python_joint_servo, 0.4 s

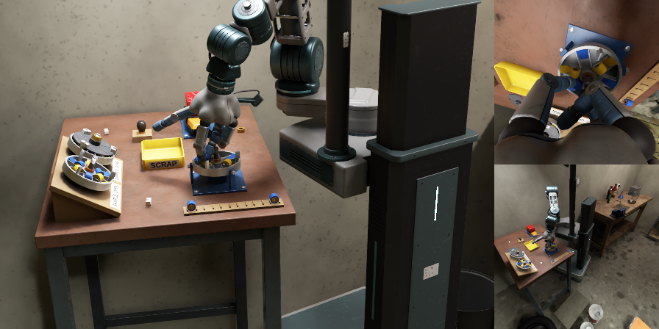R joints -44 -85 12 113 25 52 -20, 49 443 70, 20 16 -97, -62 78 0, 10, tips 0 -14 158, -23 0 99, 0 14 158, -126 0 136. Torso joints 544. Base. Camera -1363 1110 714, 81 -44 -40, -49 -87 -3
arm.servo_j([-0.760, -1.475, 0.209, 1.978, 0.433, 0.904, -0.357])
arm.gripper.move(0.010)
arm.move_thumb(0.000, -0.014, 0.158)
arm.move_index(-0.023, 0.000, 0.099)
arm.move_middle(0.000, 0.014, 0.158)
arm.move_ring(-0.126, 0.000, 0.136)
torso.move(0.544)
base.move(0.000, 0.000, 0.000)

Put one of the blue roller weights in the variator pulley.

arm.gripper.move(0.032)
arm.move_thumb(0.000, -0.027, 0.157)
arm.move_middle(0.000, 0.025, 0.158)
